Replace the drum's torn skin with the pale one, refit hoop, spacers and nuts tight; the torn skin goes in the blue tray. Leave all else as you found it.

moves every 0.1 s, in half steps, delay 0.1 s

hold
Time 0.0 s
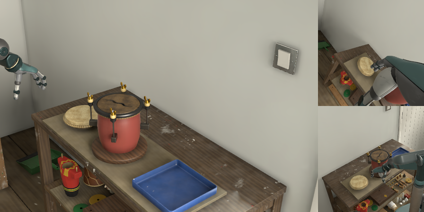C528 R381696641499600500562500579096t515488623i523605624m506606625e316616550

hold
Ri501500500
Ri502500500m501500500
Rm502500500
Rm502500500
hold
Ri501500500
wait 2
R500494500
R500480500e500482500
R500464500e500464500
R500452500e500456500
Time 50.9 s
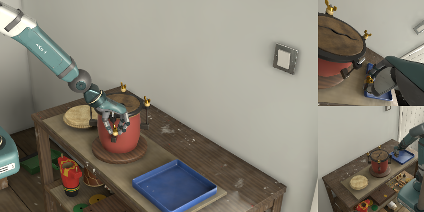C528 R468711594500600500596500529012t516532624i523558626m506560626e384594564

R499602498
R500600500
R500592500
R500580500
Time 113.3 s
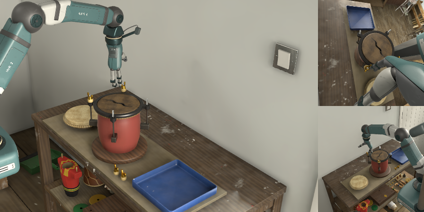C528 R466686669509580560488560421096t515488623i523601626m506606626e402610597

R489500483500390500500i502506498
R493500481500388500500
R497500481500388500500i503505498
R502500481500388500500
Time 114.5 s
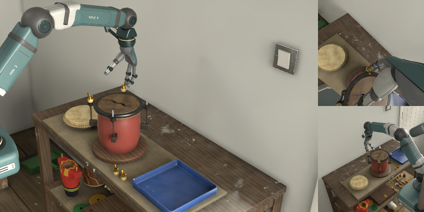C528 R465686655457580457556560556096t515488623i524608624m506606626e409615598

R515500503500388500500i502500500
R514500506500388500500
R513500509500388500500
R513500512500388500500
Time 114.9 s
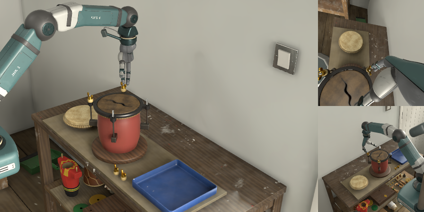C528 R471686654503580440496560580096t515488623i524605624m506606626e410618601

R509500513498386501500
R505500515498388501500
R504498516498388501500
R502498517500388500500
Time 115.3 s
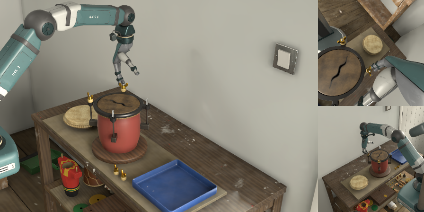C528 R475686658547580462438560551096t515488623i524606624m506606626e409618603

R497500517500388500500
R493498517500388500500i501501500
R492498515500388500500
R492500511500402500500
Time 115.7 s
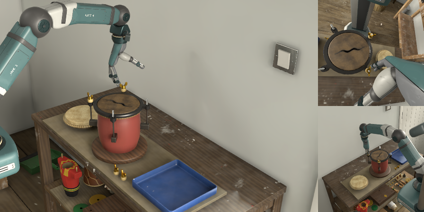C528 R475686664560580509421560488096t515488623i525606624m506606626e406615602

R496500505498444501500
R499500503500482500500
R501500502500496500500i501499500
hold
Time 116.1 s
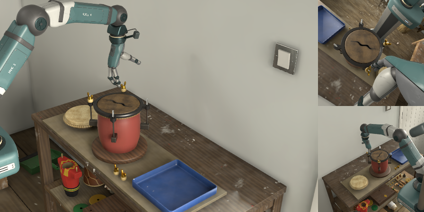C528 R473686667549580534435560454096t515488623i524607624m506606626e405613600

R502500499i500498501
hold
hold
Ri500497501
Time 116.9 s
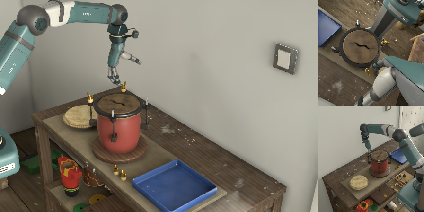C528 R474684666554580527428560465096t515488623i524605624m506606626e405614600

R510488470500610500500i500501500
R502494470500614500500
R495500469500614500500
R489500470500614500500
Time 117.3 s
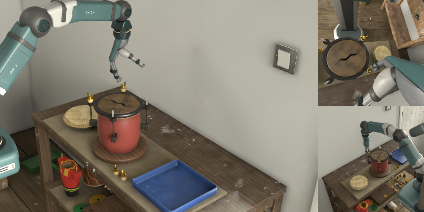C528 R475681658557580480425560526096t515488623i524606624m506606626e407615601

R484500472500614500500
R477500476500614500500
R470500481500614500500
R468498490500614500500
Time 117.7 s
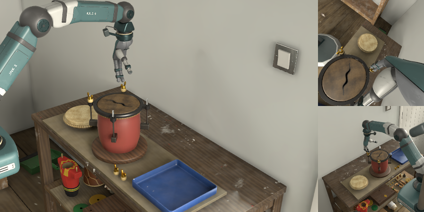C528 R471681650522580444470560574096t515488623i524605625m506606626e407614598

R469500496500614500500
R468500503500614500500
R467500510500616500500
R468498516500616500500
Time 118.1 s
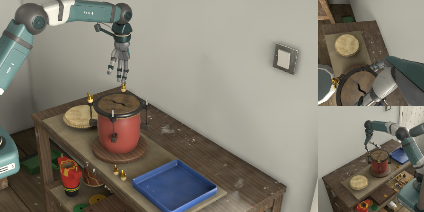C528 R462681649473580446536560571096t515488623i524605625m506606626e405610595

R473500523500614500500
R481500528500614500500
R486500530500614500500
R492500533500614500500
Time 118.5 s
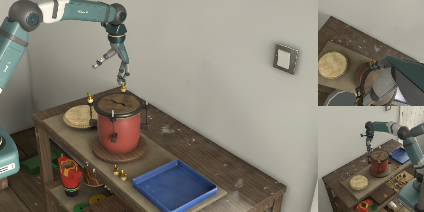C528 R455681656441580486578560518096t515488623i524605625m506606626e401607593

R498500535500614500500
R504500534500614500500
R512500532500616500500
R518500527500614500500
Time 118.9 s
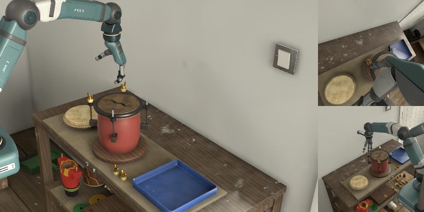C528 R454681665451580535565560453096t515488623i524605625m506606626e399607593

R525502523500614500500
R529504517500614500500
R530510511500612500500
R529522503500604500500
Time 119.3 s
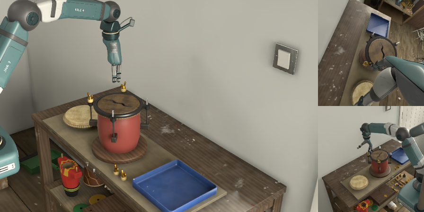C528 R461682671494580560507560420096t515488623i524605625m506606626e400609597

R524526499500584500500
R515516499502546499500
hold
R499500498500502500500
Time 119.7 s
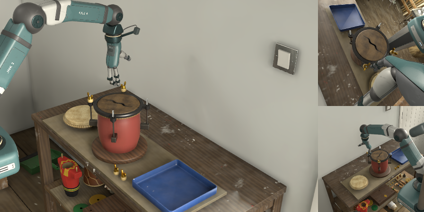C528 R468686671529580553461560430096t515488623i524605625m506606626e402612600

R499500498
hold
hold
R496500493500454500500
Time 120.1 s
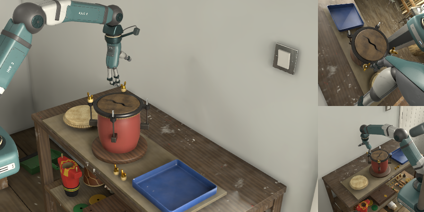C528 R467686671530580552461560430096t515488623i524605625m506606626e402612600

R490500485500408500500
R488498481500392500500
R486498482500390500500
R490500480500388500500
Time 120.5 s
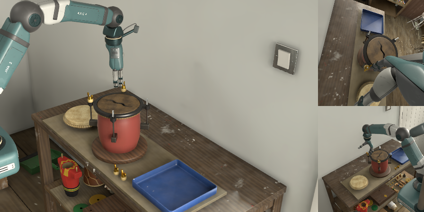C528 R464686668492580560510560421096t515488623i523605625m506606626e401609597

R493498481500388500500i502502500
R497498481500388500500
R500500482500388500500
R503500480502388499500
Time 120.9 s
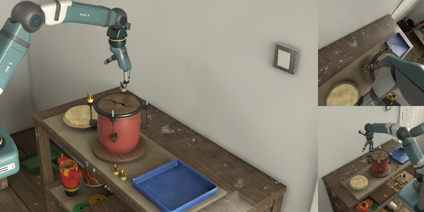C528 R461686663450580534565560454096t515488623i523606624m506606626e403609595

R506500481502388499500i503500500
R510500484500388500500
R512500489500388500500
R513500491500388500500i503499501
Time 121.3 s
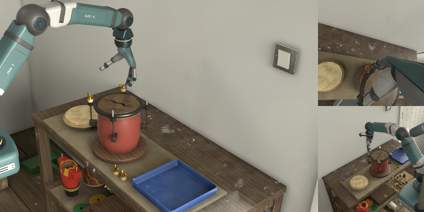C528 R462686658440580493579560510096t515488623i523607623m506606626e406611596

R516500492500388500500i503498501
R516500496500388500500
R516500501500388500500
R515500503500388500500
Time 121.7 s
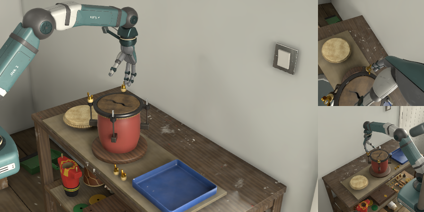C528 R467686654470580448539560570096t515488623i524606624m506606626e409615599

R514500506500388500500
R513500509498386501500
R510500511498386501500
R507500514500388500500
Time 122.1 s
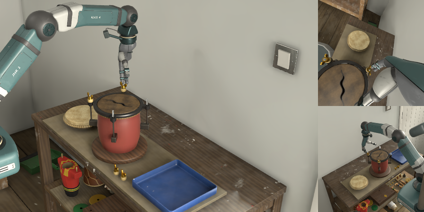C528 R473686655519580443475560576096t515488623i524606624m506606626e410618602

R505500515500388500500i502499500
R504500516498388501500i502498500
R499500516498388501500
R497498515498388501500i502498501
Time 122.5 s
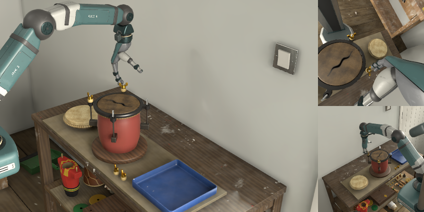C528 R476686660555580476427560532096t515488623i524605624m506606626e408618603

R495498516500388500500i501497501
R492500515500388500500i501495501
R491500513500396500500i500494501
R495500507500434500500
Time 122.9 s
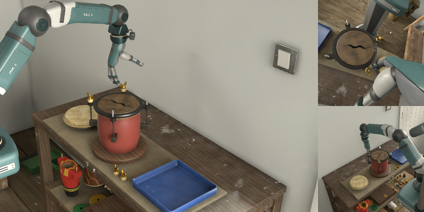C528 R474686666555580524427560468096t515488623i525603624m506606626e405614601

Ri500493502
Ri500491503
Ri500490503
hold
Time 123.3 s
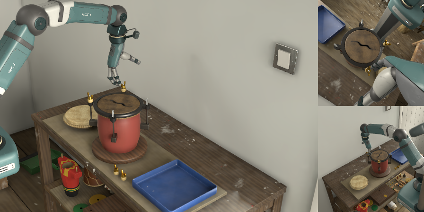C528 R473686667549580535435560454096t515488623i524601626m506606626e404613600

R503500501500500500500
Ri500494501
hold
hold
R507484492500538500500i500496501
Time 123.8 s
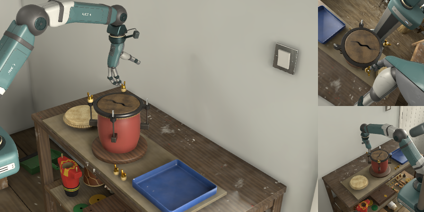C528 R473686667549580535435560454096t515488623i523598626m506606626e404613600

R510472484500578500500
R512476476500600500500
R511486472500610500500i500508498
R504494469500614500500i500511498
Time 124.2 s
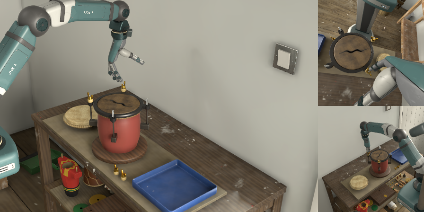C528 R475681661560580502420560497096t515488623i523594627m506606626e406614601

R497500468500614500500
R491500469500614500500i500505499
R485500471500616500500
R479500477500614500500
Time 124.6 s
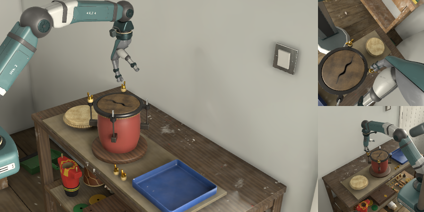C528 R474681654545580460440560552096t515488623i523605625m506606626e407615600

R472500481500614500500
R469498487500614500500
R468498494500614500500
R467500501500614500500
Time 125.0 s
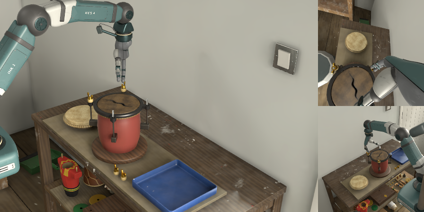C528 R466681649493580440509560579096t515488623i523606624m506606626e406612597

R468500507500614500500
R470500515500616500500
R472500521500614500500
R478500527500614500500
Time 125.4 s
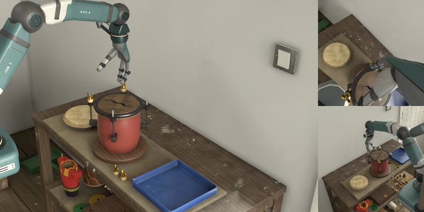C528 R458681651454580461561560551096t515488623i523606624m506606626e403609594

R483500529500614500500
R490498532502614499500
R497500533502614499500
R504500534500616500500
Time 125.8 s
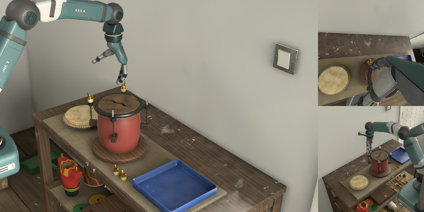C528 R454681659441580509579560488096t515488623i523606624m506606626e400606592

R512500532500614500500
R519500528500614500500
R523500524500614500500
R527504518500616500500
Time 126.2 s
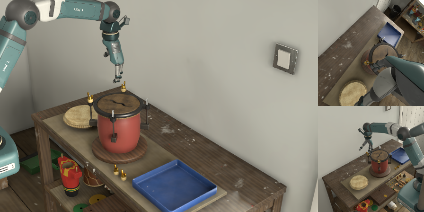C528 R457681668468580551543560433096t515488623i523606624m506606626e399607594

R530510511500614500500
R530520505500606500500
R528526502500590500500
R515520499500554500500
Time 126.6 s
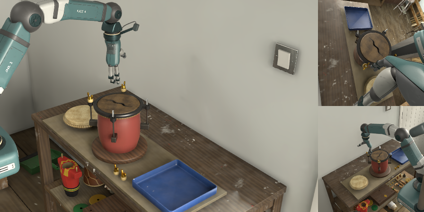C528 R466684671521580556472560425096t515488623i523606624m506606626e401610598

hold
hold
R502500499500500500500
hold
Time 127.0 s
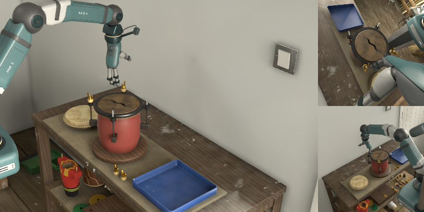C528 R468686670530580552461560430096t515488623i523606624m506606626e402611599

R500500500
R495498496500472500500
R493500490500428500500
R490500485500398500500
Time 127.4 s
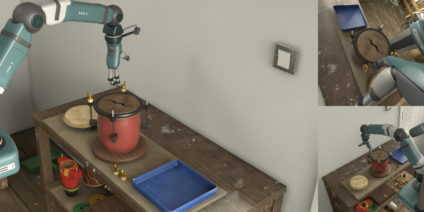C528 R467686670521580556472560425096t515488623i523606624m506606626e402611599

R486498482500390500500
R488498481500390500500
R491500482500388500500i502500500
R495500482500388500500
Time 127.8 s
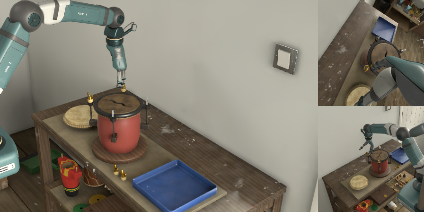C528 R462686666473580554535560428096t515488623i522606624m506606626e402609595

R497498481500388500500i503500500
R502500481502388499500
R505500484502388499500
R508500485500388500500i503498501
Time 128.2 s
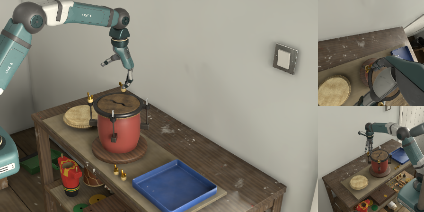C528 R461686661442580517577560478096t515488623i523607624m506606626e404610595

R511500486500386500500
R512500487500386500500i503497501
R513500491500388500500
R515500495500388500500
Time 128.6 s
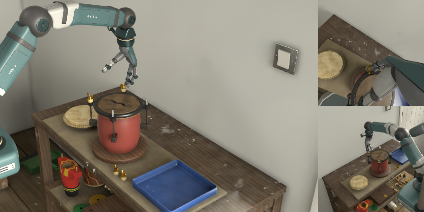C528 R464685656449580468568560542096t515488623i524607624m506606626e408613597

R516500496500388500500i502497501
R515500499500388500500
R515500503500388500500
R513500507500388500500
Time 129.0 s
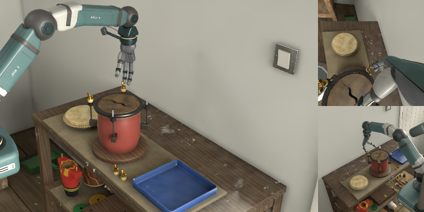C528 R469686654490580441514560579096t515488623i524606624m506606626e410617600

R512498510498388501500i502497501
R511498512498388501500i502497501
R507500514498388501500i502496501
R503500514500388500500i501496501
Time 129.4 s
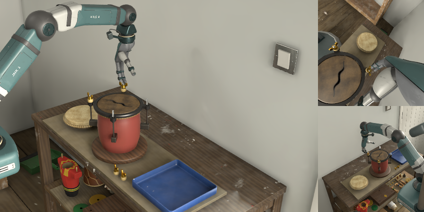C528 R474685656532580449458560568096t515488623i524604625m506606626e410619603

R503500514500388500500i501496501
R499498516500388500500
R497498517498388501500i501496501
R494498514498388501500i501496501
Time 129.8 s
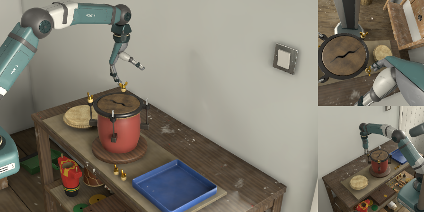C528 R475686663560580496421560507096t515488623i524602625m506606626e407616602

R491498513500388500500i501495501
R493498508500416500500
R497498504500462500500i501494501
Ri500494501
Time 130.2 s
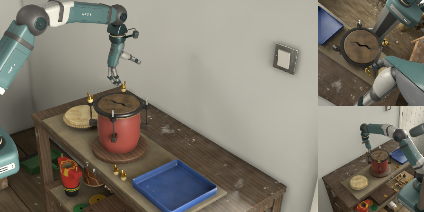C528 R473685666550580534434560455096t515488623i524601625m506606626e405613600

Ri500494502
Ri500493502
Ri500492502
Ri500493501
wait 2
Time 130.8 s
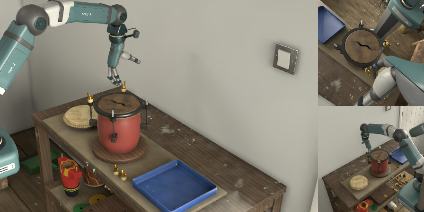C528 R473685667549580535435560454096t515488623i523598626m506606626e404613600

R507486492500538500500i501494502
R510472484500578500500i501493502
R511476477500600500500i501495501
R510488470500610500500i500508498
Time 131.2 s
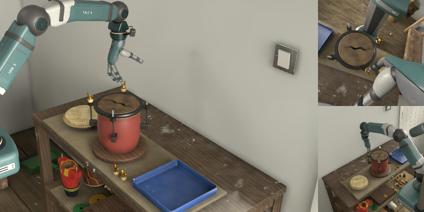C528 R475682663558580514422560481096t515488623i524593628m506606626e405614600

R504494469500614500500i500513497
R497498468500614500500i500512497
R491500469500614500500i500506498
R485500471500614500500
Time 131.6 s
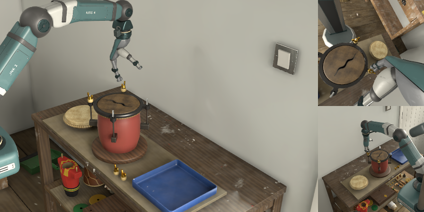C528 R475681655549580466434560546096t515488623i524604625m506606626e407615600

R479500477500614500500
R472500481500614500500
R469500487500616500500
R468500494500616500500
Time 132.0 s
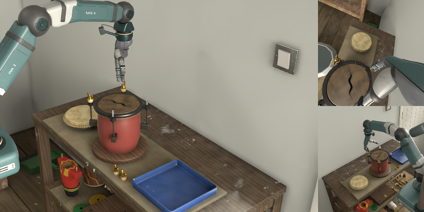C528 R468681649506580440492560579096t515488623i524602625m506606626e407613597

R467498501500614500500
R468500507500614500500
R470500515500614500500
R472500521500614500500
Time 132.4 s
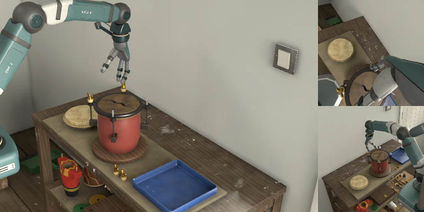C528 R459681650458580456555560558096t515488623i524602625m506606626e404609594

R477498525500614500500
R483500529500616500500
R492500533500614500500
R498500535500614500500
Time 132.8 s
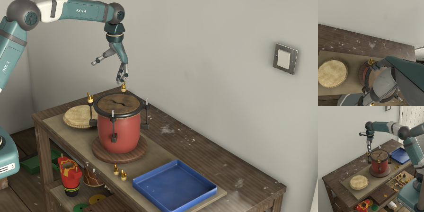C528 R454681658440580503580560496096t515488623i524602625m506606626e400607592

R504500534500614500500
R511500530500616500500
R518500527500616500500
R523500524500614500500
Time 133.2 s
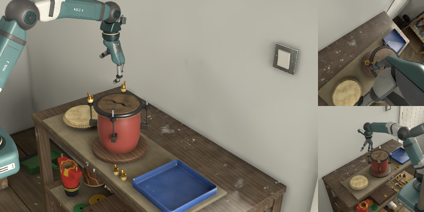C528 R456681667463580547549560437096t515488623i524602625m506606626e399607594

R527504518500614500500
R531508513502612499500
R530520505500604500500
R527526500500590500500
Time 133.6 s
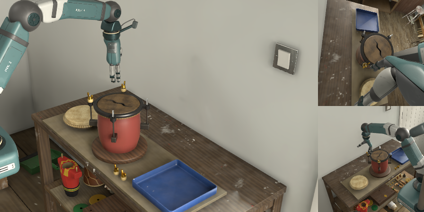C528 R463682671505580560493560420096t515488623i524602625m506606626e400609597

R517520498500556500500
R506506499
hold
hold
